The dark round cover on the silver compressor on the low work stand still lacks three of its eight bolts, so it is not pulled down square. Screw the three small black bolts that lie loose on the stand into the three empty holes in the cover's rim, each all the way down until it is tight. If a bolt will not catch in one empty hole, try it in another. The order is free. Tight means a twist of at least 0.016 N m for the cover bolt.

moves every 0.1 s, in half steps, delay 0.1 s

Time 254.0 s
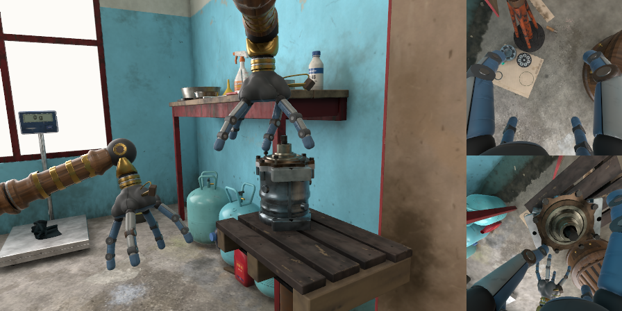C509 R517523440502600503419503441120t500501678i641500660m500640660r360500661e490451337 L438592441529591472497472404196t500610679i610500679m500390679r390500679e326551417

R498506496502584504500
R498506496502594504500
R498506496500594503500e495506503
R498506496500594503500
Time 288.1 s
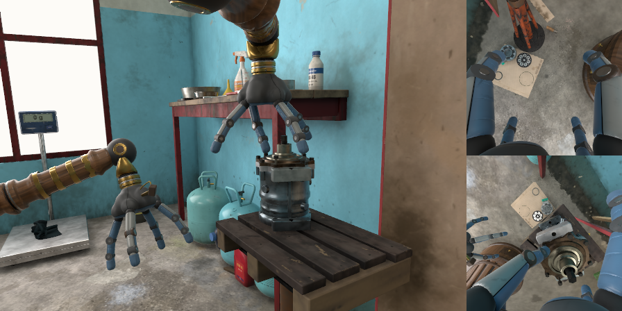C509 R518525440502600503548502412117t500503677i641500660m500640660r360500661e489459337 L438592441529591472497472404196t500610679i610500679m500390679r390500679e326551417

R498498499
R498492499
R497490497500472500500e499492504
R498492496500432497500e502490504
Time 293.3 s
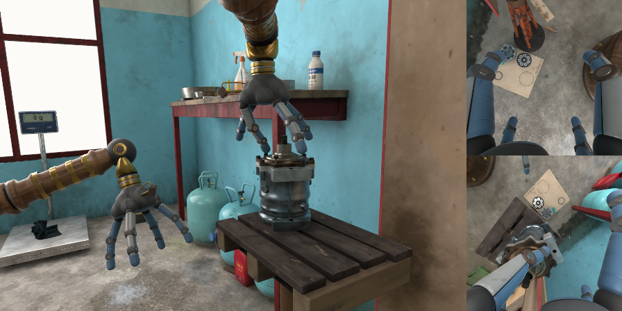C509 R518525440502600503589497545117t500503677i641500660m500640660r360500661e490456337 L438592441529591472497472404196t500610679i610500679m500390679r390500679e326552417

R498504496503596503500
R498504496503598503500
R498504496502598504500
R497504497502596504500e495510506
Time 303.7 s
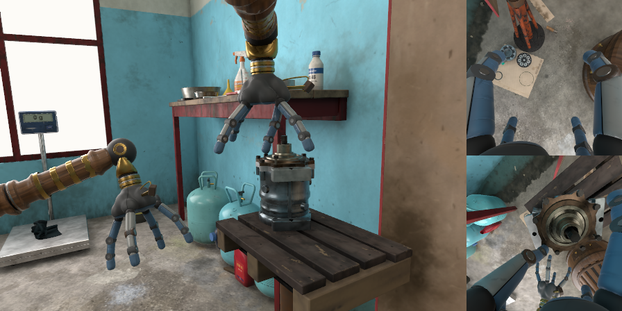C509 R517525440502600503420503440120t500500678i641500660m500640660r360500661e490453337 L438592441529591472497472404196t500610679i610500679m500390679r390500679e326552417

R500506497500590503500
R500506497502598504500
R497506497502598504500e496508502
R497506497500598503500
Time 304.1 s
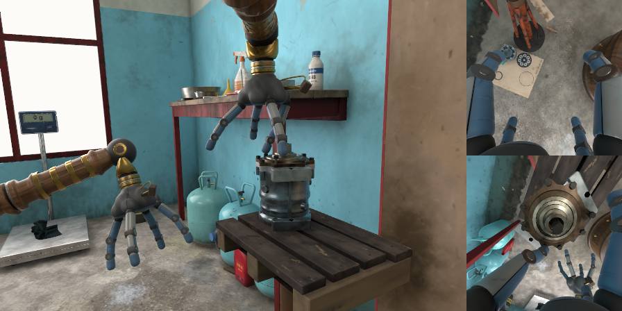C509 R518525440502600503400502494120t500501678i641500660m500640660r360500661e490454337 L438592441529591472497472404196t500610679i610500679m500390679r390500679e326552417

R497506497500598503500
R497506497502598504500e496506505
R497506497502598504500
R497506497503596503500
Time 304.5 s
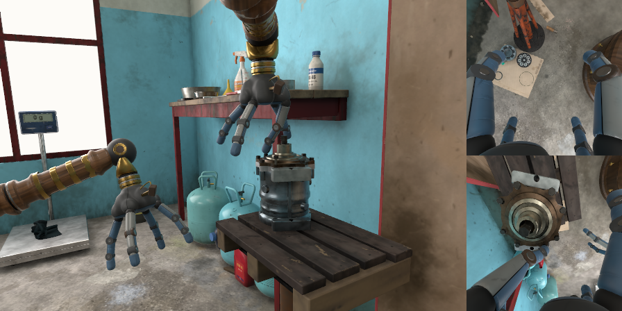C509 R518525440502600502416501555119t500501678i641500660m500640660r360500661e490454337 L438592441529591472497472404196t500610679i610500679m500390679r390500679e326552417

R497506497503596503500
R497506497502598504500e495510506
R496506499502596504500
R496506499502592504500e496504505
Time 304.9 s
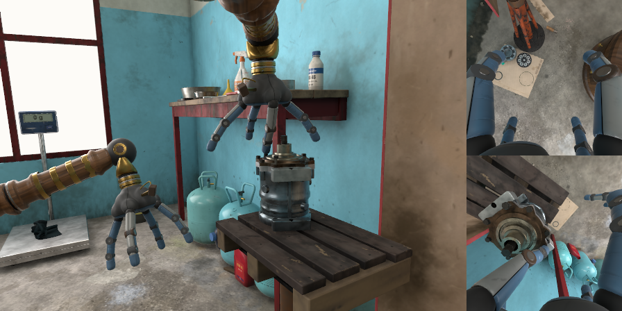C509 R518525440502600503484498599119t500502678i641500660m500640660r360500661e490456337 L438592441529591472497472404196t500610679i610500679m500390679r390500679e326552417

R496506499502590504500
R498504499502592501500e496502505
R498504499502596501500
R498504499502598504500e495506506
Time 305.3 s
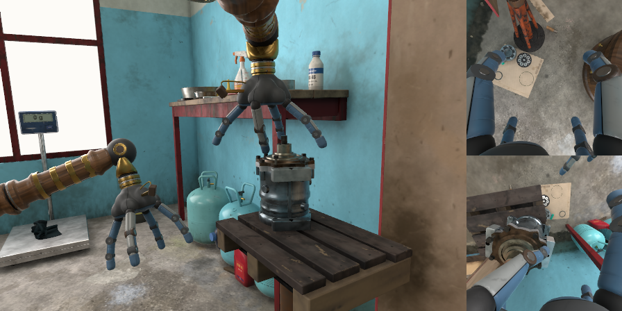C509 R517525440502600502543497590118t500503677i641500660m500640660r360500661e490456337 L438592441529591472497472404196t500610679i610500679m500390679r390500679e326552417

R498504496502596504500
R498504496503596503500
R498504496503598503500e499508502
R498504496502598504500
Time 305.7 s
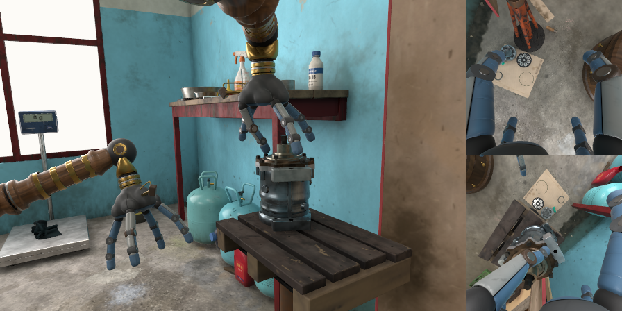C509 R518525440502600503595497530117t500504676i641500660m500640660r360500661e489458337 L438592441529591472497472404196t500610679i610500679m500390679r390500679e326552417

R498502496502598504500
R497504497502596504500
R498504499502596501500e495508506
R497504497502598501500
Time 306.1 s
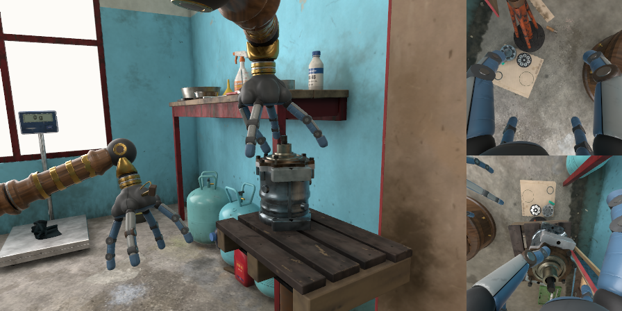C509 R518525440501600503591500459117t500504676i641500660m500640660r360500661e489459337 L438592441529591472497472404196t500610679i610500679m500390679r390500679e326552417

R497502497503594503500
R497502497503560503500
R497504497502522501500
Re496496507
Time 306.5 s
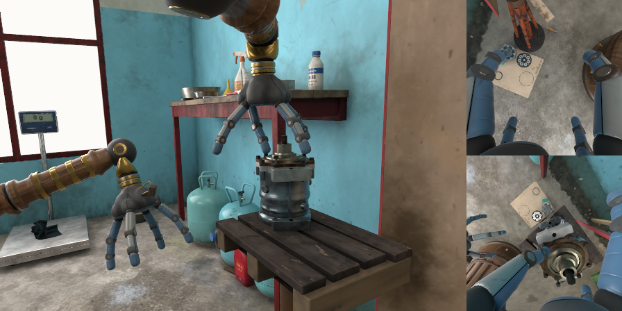C509 R518525440502600503550502413117t500504676i641500660m500640660r360500661e489461337 L438592441529591472497472404196t500610679i610500679m500390679r390500679e326552417

hold
hold
R498496499
R498490499500494500500e499486504
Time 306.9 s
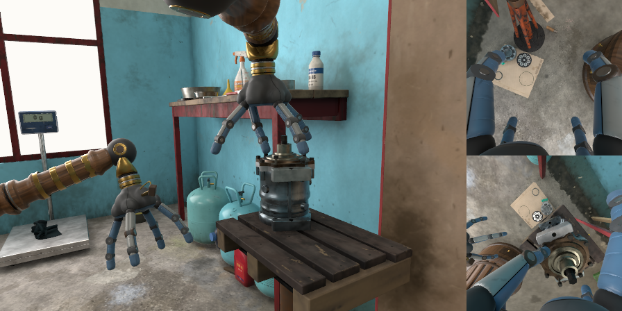C509 R518525440502600503549502413116t500504676i641500660m500640660r360500661e489461337 L438592441529591472497472404196t500610679i610500679m500390679r390500679e326552416

R498490496498460499500e502476504
R498494496497424497500e498486506
R500496497498408499500
R498498499498406499500e496494507
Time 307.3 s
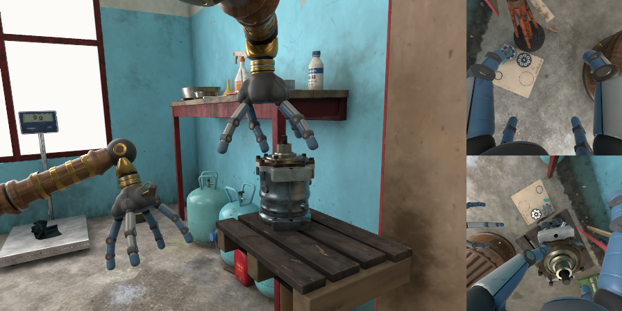C509 R517524440502600502573500431120t500500678i641500660m500640660r360500661e490457337 L438592441529591472497472404196t500610679i610500679m500390679r390500679e326552417

R500498497500404497500
R500498497500404497500
R500498497497406497500e495494506
R498498499497406497500
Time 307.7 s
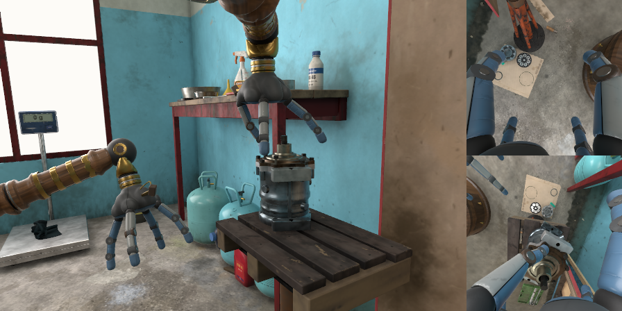C509 R517524440502600503600498498121t500500678i641500660m500640660r360500661e490457337 L438592441529591472497472404196t500610679i610500679m500390679r390500679e326552417

R498498499500404497500e499492504
R500498497500404497500
R500496497500406497500
R498498499497406497500e494496508
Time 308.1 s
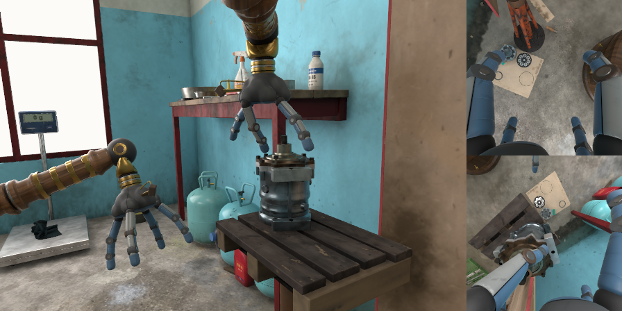C509 R518524440502600503576497565121t500500678i641500660m500640660r360500661e490455337 L438592441529591472497472404196t500610679i610500679m500390679r390500679e326552416

R500498497497406497500
R498498499500406497500
R498500496500406497500e500496503
R500498497498406496500
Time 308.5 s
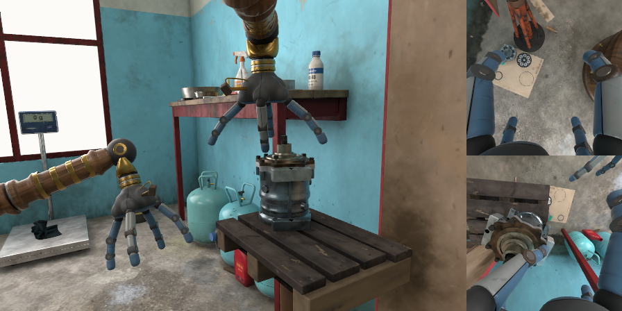C509 R517524440502600503513497599121t500500678i641500660m500640660r360500661e490454337 L438592441529591472497472404196t500610679i610500679m500390679r390500679e326552416

R500496497498404496500
R498498499498404499500e495498509
R500498497497406497500
R500498497498406496500
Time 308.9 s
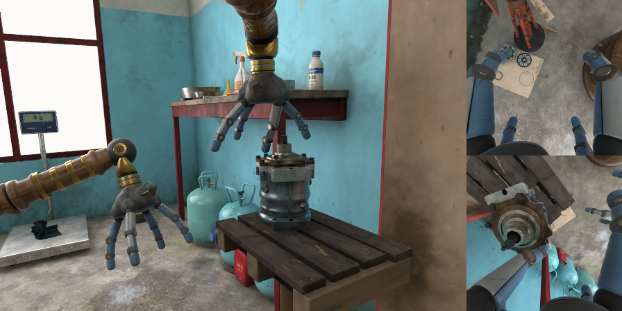C509 R517524440501600503443499582121t500500678i641500660m500640660r360500661e490453337 L438592441529591472497472404196t500610679i610500679m500390679r390500679e326552416

R498498499500406497500e498496506
R498498499500406497500
R498496499500408497500
R498498496500408497500e500496503
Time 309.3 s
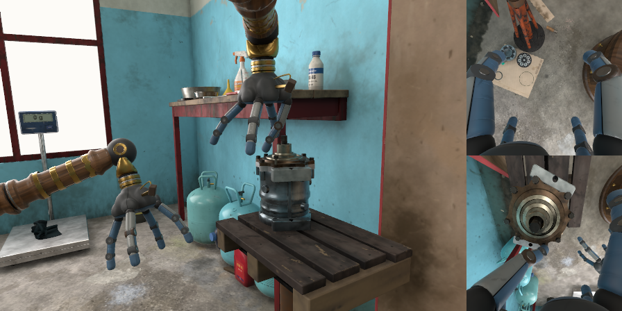C509 R518524440502600502405501532121t500500678i641500660m500640660r360500661e490452337 L438592441529591472497472404196t500610679i610500679m500390679r390500679e326551416

R500498497498408496500
R500498497498410496500
R500502497498428499500
R500508497500464500500
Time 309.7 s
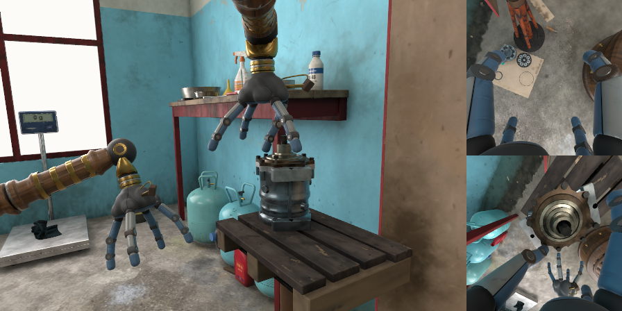C509 R517524440502600503407503462121t500500678i641500660m500640660r360500661e490451337 L438592441529591472497472404196t500610679i610500679m500390679r390500679e326552416

R498510499500508500500
R497506497502554501500e497502503
R497506497503584503500
R498506496502594504500
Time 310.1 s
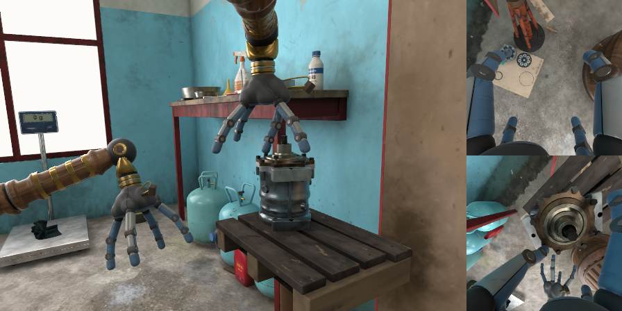C509 R518525440502600503410503456119t500501678i641500660m500640660r360500661e490452337 L438592441529591472497472404196t500610679i610500679m500390679r390500679e326552416

R498506496502594504500e496508507
R497506497500594503500
R497506497500596503500
R497506497502598504500e496508505
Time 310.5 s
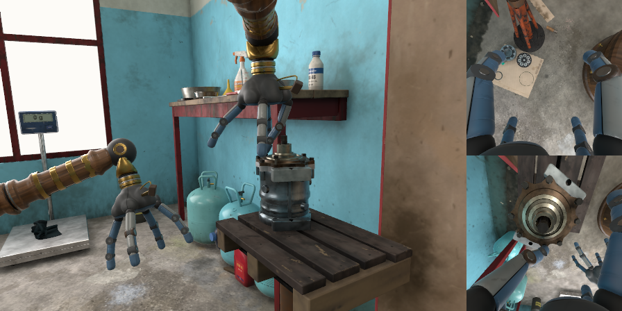C509 R518525440502600503403501525119t500501678i641500660m500640660r360500661e490452337 L438592441529591472497472404196t500610679i610500679m500390679r390500679e326551416

R497506497502598504500
R497506497502598504500
R496506499503596503500e498508506
R496506499503596503500
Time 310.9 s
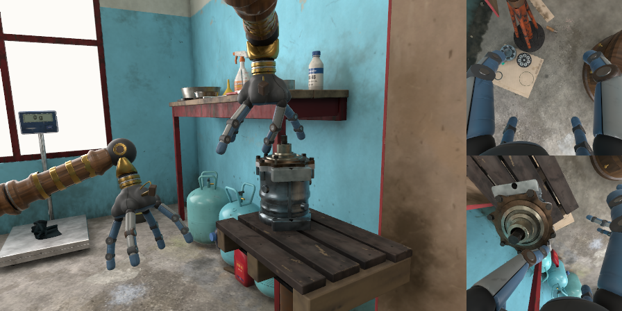C509 R518525440502600502445499584119t500501678i641500660m500640660r360500661e490454337 L438592440529591472497472404196t500610679i610500679m500390679r390500679e326552416

R497506497502598504500
R497506497502598504500e496508505
R497506497500596503500
R498506499500596503500
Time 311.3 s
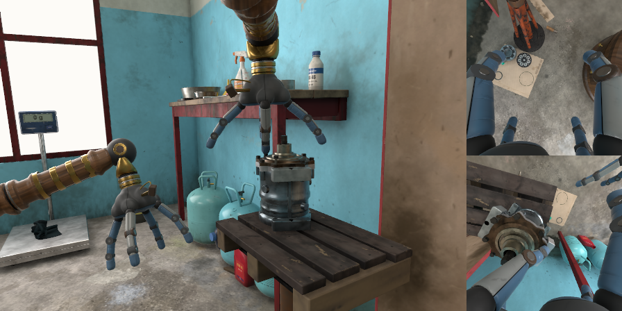C509 R518525440502600503515497599118t500502677i641500660m500640660r360500661e490454337 L438592441529591472497472404196t500610679i610500679m500390679r390500679e326552416

R498506499503598503500e497508503
R498506499503598503500
R500504497503596503500
R498504496502596504500e497508503
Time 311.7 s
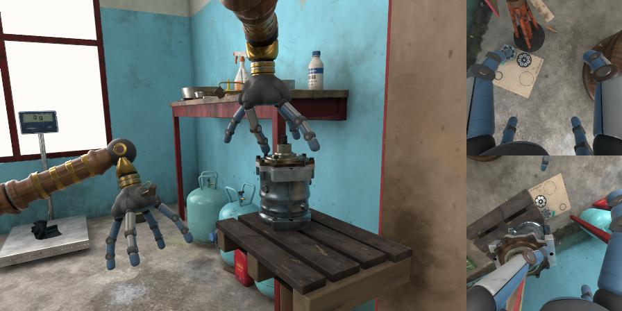C509 R518525440502600503577497563117t500504676i641500660m500640660r360500661e490455337 L438592441529591472497472404196t500610679i610500679m500390679r390500679e326552416

R498504496502598504500
R497504497502598501500e492528506
R497504497502596501500
R497504497502596504500
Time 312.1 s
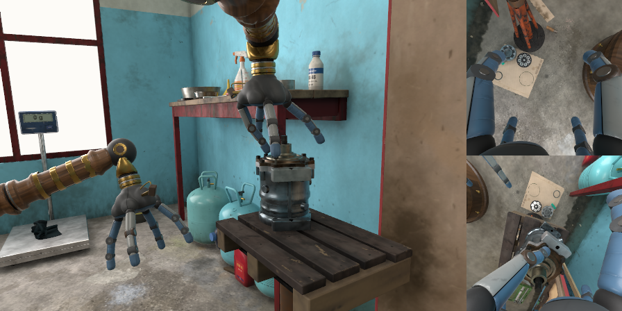C509 R518525440502600503600498495116t500504676i641500660m500640660r360500661e489458337 L438592441529591472497472404196t500610679i610500679m500390679r390500679e326552416

R498504496502598504500
R498504496503598503500
R497504497502594501500e495510506
R497504497502564501500
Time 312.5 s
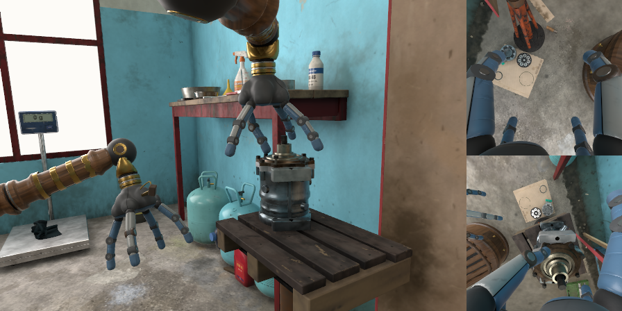C509 R518525440502600503571501430116t500505676i641500660m500640660r360500661e489462337 L438592441529591472497472404196t500610679i610500679m500390679r390500679e326552416

R497504497502526501500
hold
hold
R498498499
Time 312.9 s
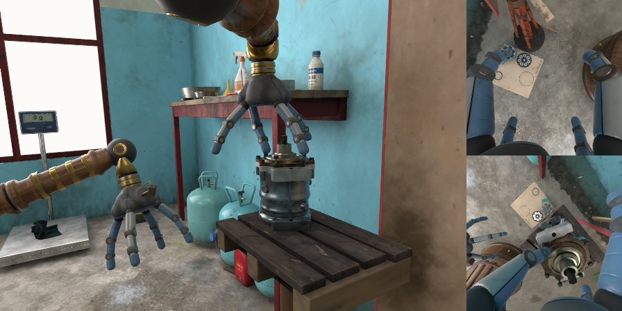C509 R518525440502600503549502413116t500505676i641500660m500640660r360500661e489463337 L438592441529591472497472404196t500610679i610500679m500390679r390500679e326552416

R498492499500500500500
R497476497500494500500
R498460496498486499500
R501452493498472499500
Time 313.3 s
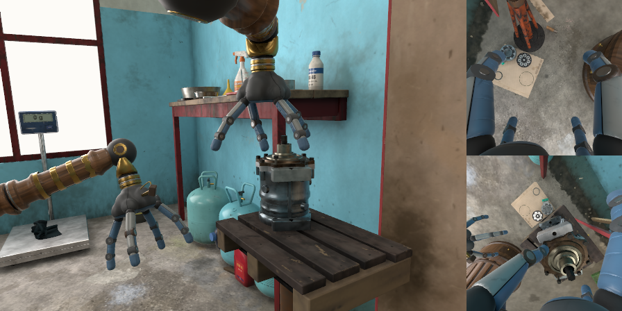C509 R517522440502600503552502415120t500500678i641500660m500640660r360500661e489462337 L438592441529591472497472404196t500610679i610500679m500390679r390500679e326552416

R501450493500458500500e504468501
R500456487498440499500e507470495
R500464484500426497500e509478492
R501478483500416497500e509488489
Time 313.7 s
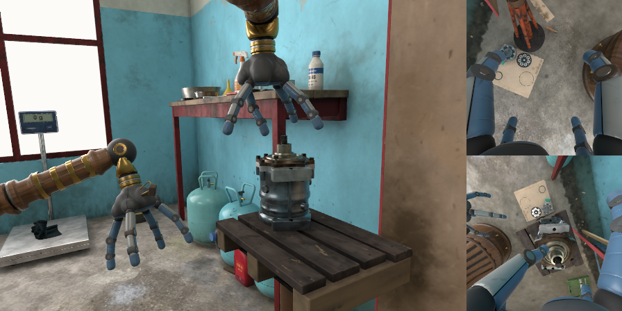C509 R517512438502600503580500440121t500500678i641500660m500640660r360500661e490456336 L438592441529591472497472404196t500610679i610500679m500390679r390500679e326552416

R504488480497408497500e507490485
R501494480497406497500e507492488
R501496480497408497500e507494485
R501494477498408499500e510494482
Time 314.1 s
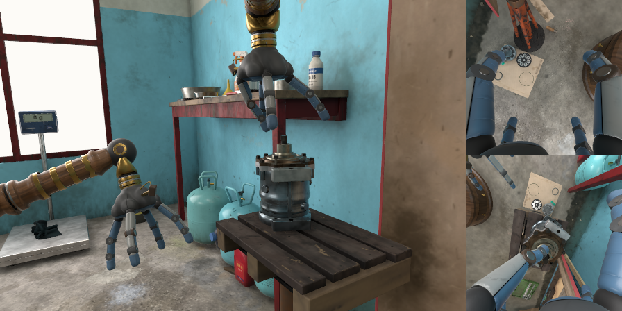C509 R518510435503600503600497506121t500500678i641500660m500640660r360500661e493453332 L438592441529591472497472404196t500610679i610500679m500390679r390500679e326552416

R501494477498408499500
R502496478497408497500
R501496480497408497500e506496484
R500496479497406497500e507492485
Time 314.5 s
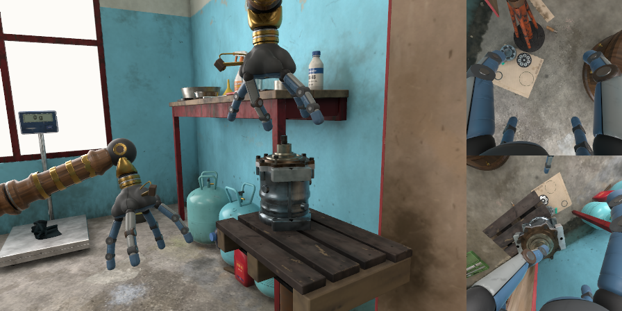C509 R519510430502600503572496570121t500500678i641500660m500640660r360500661e495452327 L438592441529591472497472404196t500610679i610500679m500390679r390500679e326552416

R501494477498406496500e508496484
R502496478500408497500e508498484
R502498478498410499500e507496485
R502500478497408497500e506498487
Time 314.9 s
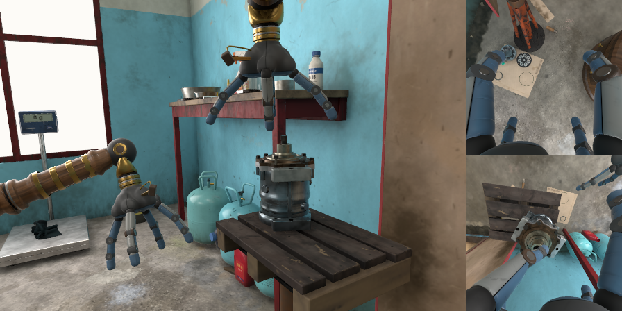C509 R519509426502600503508496600121t500500678i641500660m500640660r360500661e498451322 L438592441529591472497472404196t500610679i610500679m500390679r390500679e326551416

R501500480497408497500e505498488
R502500478497408497500e505496481
R502500478497406497500e504498485
R500502479497408497500e504502485
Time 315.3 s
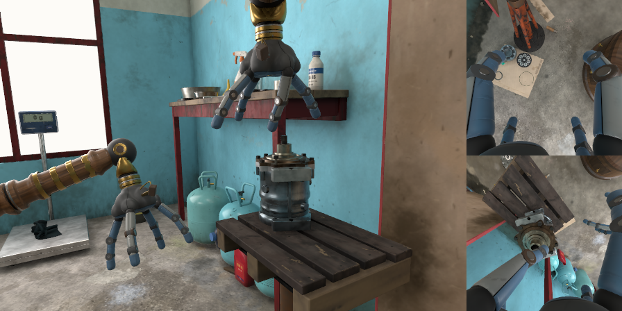C509 R520510422502600503441499581121t500500678i641500660m500640660r360500661e499450318 L438592441529591472497472404196t500610679i610500679m500390679r390500679e326552416

R500502479498408499500e506498487
R502504478498408499500e506500484
R501500480500408497500e506500484
R501502480498408496500e504500485
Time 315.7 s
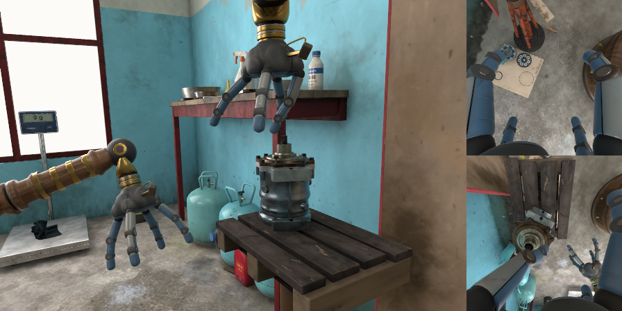C509 R520510418502600503402501522121t500500678i641500660m500640660r360500661e501449314 L438592441529591472497472404196t500610679i610500679m500390679r390500679e326552416

R501504480497408497500e503502487
R500510484498414499500e503502490
R502514486498426499500e502506491
R502514488500442497500e502504494
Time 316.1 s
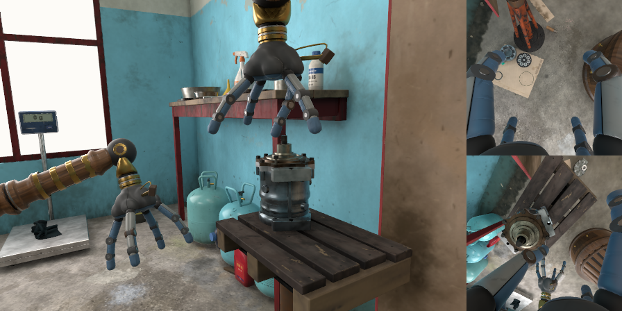C509 R520512414502600503410503456121t500500678i641500660m500640660r360500661e502449310 L438592441529592472497472404196t500610679i610500679m500390679r390500679e326552416

R499516492500458497500e501508496
R500514494498474499500
R498510499500486500500
R498504499500494500500
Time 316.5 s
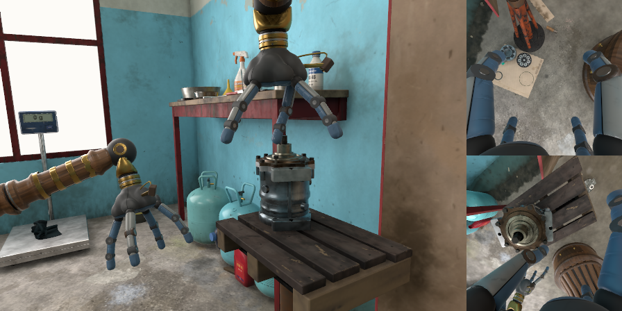C509 R521516413502600502427503432121t500500678i641500660m500640660r360500661e502450308 L438592440529592472497472404196t500610679i610500679m500390679r390500679e326552416

hold
hold
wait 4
R500500500
hold
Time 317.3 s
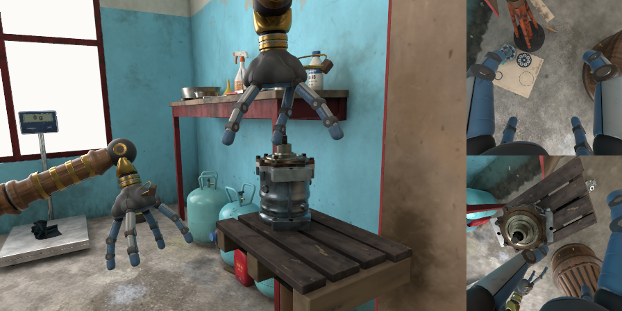C509 R521516413502600502427503431121t500500678i641500660m500640660r360500661e502451308 L438592441529591472497472404196t500610679i610500679m500390679r390500679e326552416

R498498499
hold
R500500497
R497510495
R495518493
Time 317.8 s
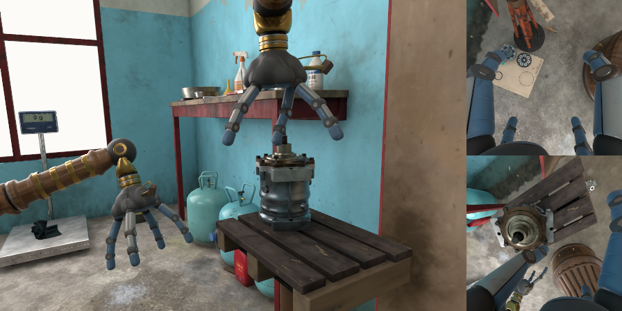C509 R521516413502600502427503431121t500500678i641500660m500640660r360500661e502451309 L438592441529591472497472404196t500610679i610500679m500390679r390500679e326552416

R497518495
R498514496
R500512497
R500512497502506501500
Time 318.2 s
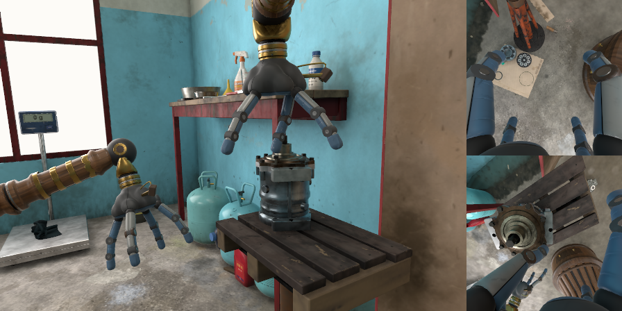C509 R520521412502600502428503431121t500500678i641500660m500640660r360500661e502453308 L438592441529592472497472404196t500610679i610500679m500390679r390500679e326552416

R498506499502538501500
R497502497502574501500e499504504
R497502497502590501500
R500502497502592501500
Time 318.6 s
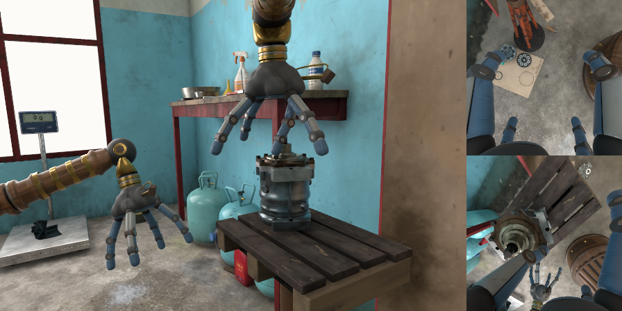C509 R520522412503600503407503462120t500501678i641500660m500640660r360500661e502455307 L438592441529592472497472404196t500610679i610500679m500390679r390500679e326552416

R500502497503594503500e498514506
R500502497503594503500
R498502496502596504500e498510506
R497502497500596503500
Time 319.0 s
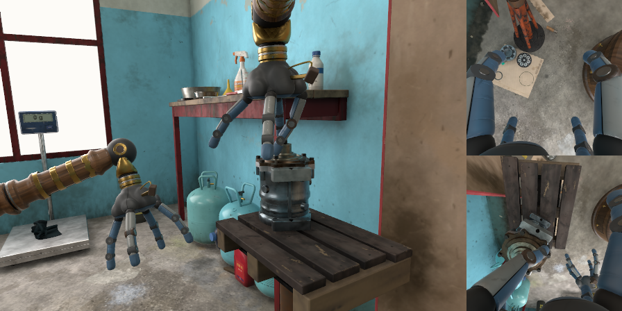C509 R520522412503600503405502532120t500501678i641500660m500640660r360500661e502457307 L438592441529591472497472404196t500610679i610500679m500390679r390500679e326552416

R498502499502596501500
R498502499503596503500
R498502499503596503500
R498502499500596503500
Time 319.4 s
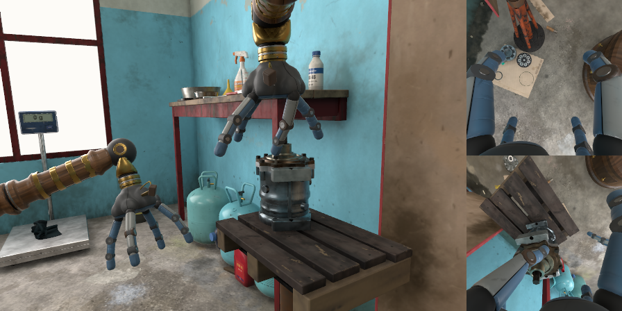C509 R520522412503600502444500583120t500501678i641500660m500640660r360500661e502460308 L438592440529591472497472404196t500610679i610500679m500390679r390500679e326552416

R498502499500596503500
R498502499502596501500e495516506
R498502499503596503500
R498502499503596503500
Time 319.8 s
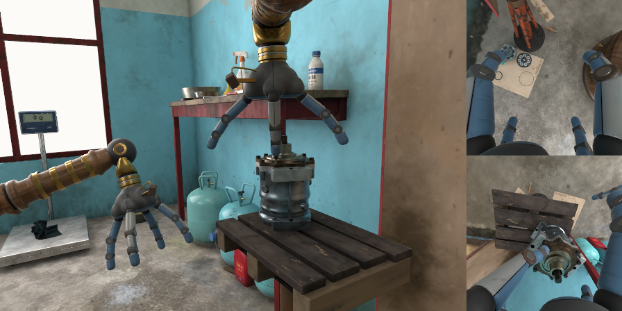C509 R520522412502600501522498597120t500501678i641500660m500640660r360500661e501464309 L438592441529591472497472404196t500610679i610500679m500390679r390500679e326552416

R500502497502596501500e495516506
R500502497502596501500
R498502499502596501500
R498502499503596503500e494520508
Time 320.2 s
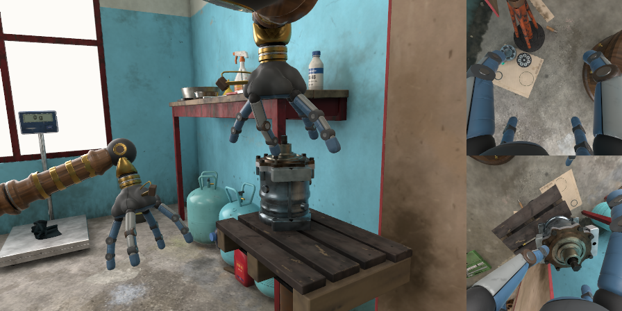C509 R520522412502600501582497557119t500501678i641500660m500640660r360500661e500468310 L438592441529591472497472404196t500610679i610500679m500390679r390500679e326552416

R498502499503596503500
R498502499502596501500
R498502499502596501500e492520506
R498502499503596503500
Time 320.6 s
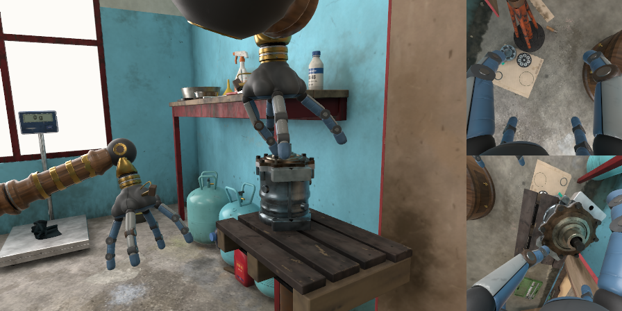C509 R520522412502600501599498488118t500502677i641500660m500640660r360500661e498472311 L438592441529592472497472404196t500610679i610500679m500390679r390500679e326552416

R500502497503596503500
R498500499502596501500e491520508
R497502497502578501500
R497502497500538500500
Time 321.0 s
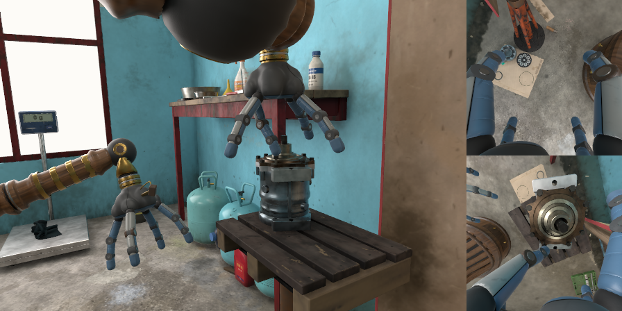C509 R520522412502600502567500425118t500502677i641500660m500640660r360500661e496477312 L438592441529591472497472404196t500610679i610500679m500390679r390500679e326552416

hold
R498502499500500500500
hold
R498498499
R498490499e506484500
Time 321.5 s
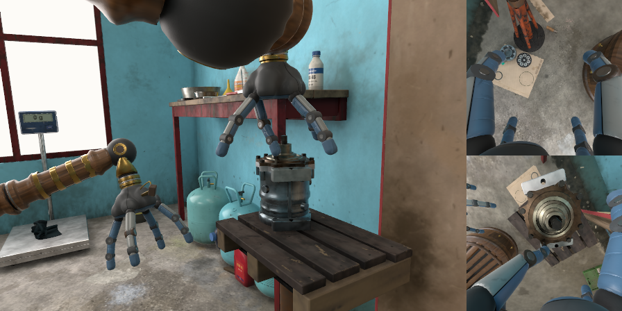C509 R520522412501600502559501419118t500503677i641500660m500640660r360500661e496478313 L438592441529591472497472404196t500610679i610500679m500390679r390500679e326552416

R498486499501480498500e516458490
R498490499500438497500e528414482
R500496497498406499500e530386480
R501496496498400499500e519412487
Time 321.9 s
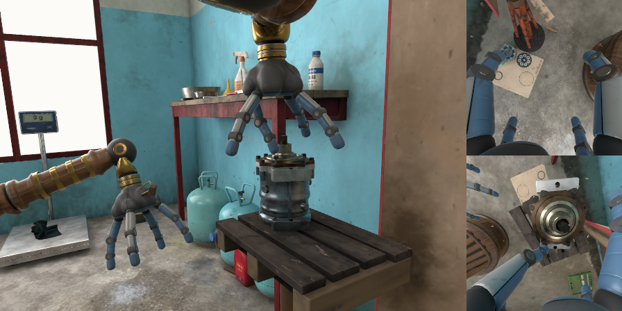C509 R520521413502600502575499434121t500500678i641500660m500640660r360500661e499468310 L438592441529591472497472404196t500610679i610500679m500390679r390500679e326552416

R501496496498404499500
R500498497497404500500e500488503
R500498497497404500500
R498496499498406499500e500492503
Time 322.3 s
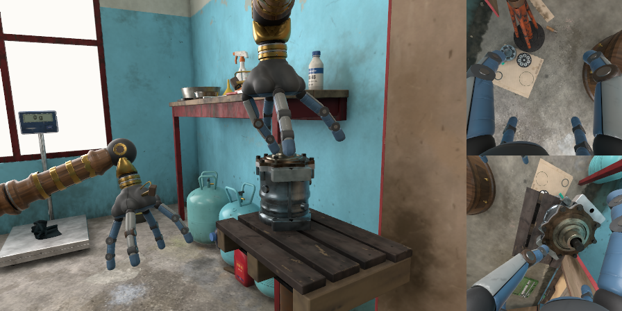C509 R520521412502600501600498503121t500500678i641500660m500640660r360500661e502456308 L438592441529592472497472404196t500610679i610500679m500390679r390500679e326552416

R498498499498406499500
R500498497498404499500e500490503
R498500499498404499500
R498498499498406499500
